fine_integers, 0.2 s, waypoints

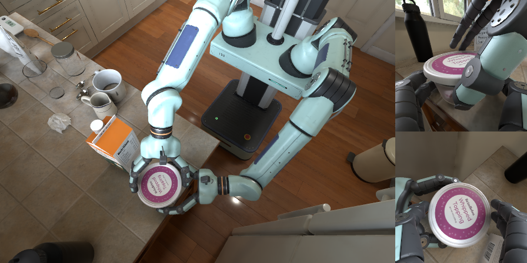R 876 4 981, 51 27 -81, 63 -77 14, 137, tips 0 -81 177, 15 76 179, -15 81 177. L 873 15 932, 57 -81 -14, -82 -58 0, 119, tips 0 74 177, 15 -69 178, -15 -65 178. Camera 947 168 1651, -39 -23 -89, -57 82 4
87618,399,98097,-27315,-10429,-9274,13707,0,-8122,17694,1517,7576,17869,-1517,8094,17720,87332,1511,93222,17768,-9166,15433,11884,0,7429,17664,1517,-6901,17791,-1517,-6509,17846

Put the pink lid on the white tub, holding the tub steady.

87624,306,97474,-27319,-10435,-9277,12210,0,-7845,17736,1517,7632,17868,-1517,7483,17861,87325,1513,93226,17766,-9176,15442,10443,0,7069,17750,1517,-6436,17901,-1517,-6442,17849
